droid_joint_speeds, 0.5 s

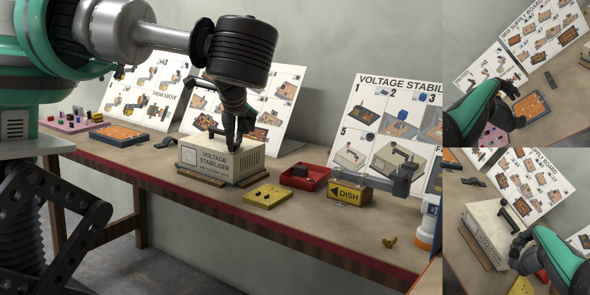R joints 76 79 -88 124 54 -43 36, 459 -234 830, 0 2 -100, 93 38 0, 18, tips 15 29 124, 25 61 126, 6 63 125, -10 41 57, -21 41 52. L joints 83 81 -73 135 59 -72 57, 449 245 952, -1 0 -100, -100 1 1, 43, tips 15 -18 124, 24 -76 126, 6 -76 125, -10 -40 66, -22 -39 60. Torso joints 225. Base. Camera -419 -914 1192, 73 60 -32, 64 -77 1

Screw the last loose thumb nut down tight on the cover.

[-0.31, -0.57, 0.34, 0.04, -0.62, -1.58, 1.99, 0.97, 0.001, -0.002, 0.001, 0.000, 0.000, 0.000, 0.000, 0.000, 0.000, 0.001, 0.003, -0.001, 0.000, 0.000, 0.000, 0.00, 0.00, 0.00, 0.00, 0.00, 0.00, 0.00, 0.55, 0.000, 0.000, 0.000, 0.000, 0.000, 0.000, 0.000, 0.000, 0.000, 0.000, 0.000, 0.000, 0.000, 0.000, 0.000, 0.001, 0.000, 0.000, 0.000]
